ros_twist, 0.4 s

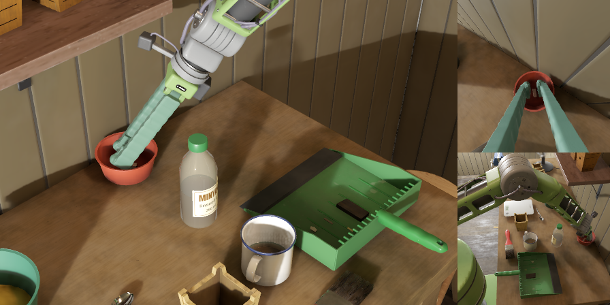R 278 -782 44, 37 -40 -84, -73 -68 0, 19. Camera 937 113 933, -56 -54 -63, -70 71 1

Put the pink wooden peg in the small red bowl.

twist: {linear: {x: -0.044, y: 0.049, z: 0.119}, angular: {x: 0.00, y: 0.00, z: 0.00}}
gripper: {position: 0.019}
